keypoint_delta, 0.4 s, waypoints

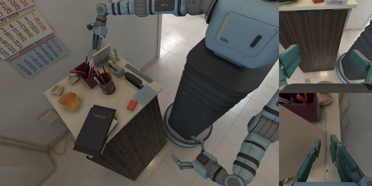R -340 597 723, -40 82 -41, -71 1 71, 24. L 147 691 103, -53 56 64, 77 -1 64, 120. Camera 1661, -7 86 51, 100 8 0

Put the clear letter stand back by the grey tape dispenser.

R498450495517500485484501518 L500500500
